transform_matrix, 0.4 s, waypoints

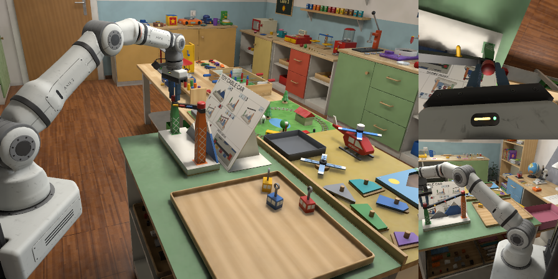R 733 -232 200, 1 0 -100, 57 82 0, 29. Base. Camera -596 -618 668, 89 15 -43, 19 -98 4
matrix: -0.819 0.574 0.007 0.733 0.574 0.819 0.001 -0.232 -0.005 0.004 -1.000 0.200; gripper: 0.029
base: 0.000 0.000 0.000

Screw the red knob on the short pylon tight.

matrix: -0.345 0.938 -0.001 0.732 0.938 0.345 0.001 -0.232 0.001 -0.001 -1.000 0.200; gripper: 0.000
